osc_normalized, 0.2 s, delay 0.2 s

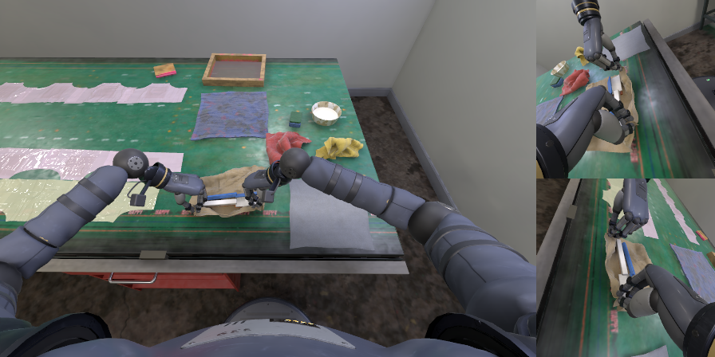R 447 36 908, -17 0 -99, 46 88 -8, 0, tips 17 42 122, 25 52 126, 5 40 122, -10 43 56, -22 41 51. L 429 214 908, -17 -4 -99, -24 97 0, 0, tips 15 -31 123, 20 -45 124, 5 -42 123, -10 -43 56, -22 -42 51. Base. Head 0 55. Camera 122 0 1504, 57 0 -82, 0 -100 0

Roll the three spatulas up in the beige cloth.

[0.015, -0.002, 0.003, 0.000, 0.008, 0.000, 1.00, 0.000, 0.000, 0.000, 0.000, 0.000, 0.000, 0.000, 0.000, 0.000, 0.000, 0.000, 0.000, 0.000, 0.000, 0.000, 0.017, 0.003, 0.002, 0.006, 0.011, 0.000, 1.00, 0.000, 0.000, 0.000, 0.000, 0.000, 0.000, 0.000, 0.000, 0.000, 0.000, 0.000, 0.000, 0.000, 0.000, 0.000, 0.000, 0.000, 0.000, 0.000, 0.000]
